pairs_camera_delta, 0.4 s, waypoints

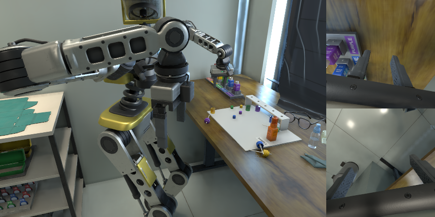R 22 46 546, 3 90 44, 38 -42 82, 110. L 312 -129 1325, 3 74 67, -100 4 1, 41. Base. Camera 569, -3 -90 -44

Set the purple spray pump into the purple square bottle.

R: position x=+0 y=+0 z=+0 | L: position x=-45 y=+64 z=-87 rotation rx=+8.6 ry=+6.4 rz=+2.8 | base forward=+0 left=+0 turn_left=+0.0
